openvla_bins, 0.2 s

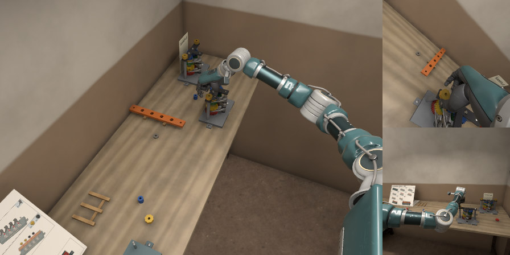R 64 -130 1160, -1 66 75, -94 -26 22, 23, tips 11 18 125, 15 69 126, 7 43 74, -10 41 66, -21 39 60. Base. Camera 924, 0 -67 -74

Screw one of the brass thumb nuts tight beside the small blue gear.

125 133 123 128 127 126 50 129 127 128 128 131 128 128 128 128 128 128 128 128 128 128 128 128 129
